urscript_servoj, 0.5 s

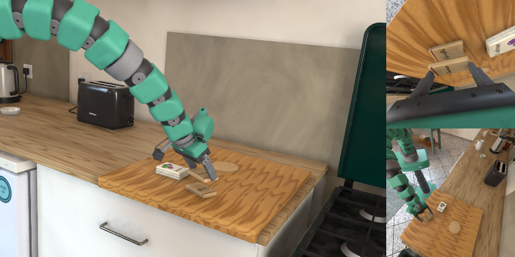R joints -24 15 25 20 -23 6 -28, 749 51 1005, 53 23 -82, -40 92 0, 83. Torso joints 428. Camera 438 -931 1387, 26 93 -25, 97 -24 9
servoj([-0.4134, 0.2650, 0.4395, 0.3433, -0.3987, 0.1071, -0.4911])
rq_move(64)
set_torso([0.428])

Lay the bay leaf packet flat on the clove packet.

servoj([-0.4446, 0.2794, 0.4741, 0.3402, -0.3864, 0.0937, -0.5471])
rq_move(86)
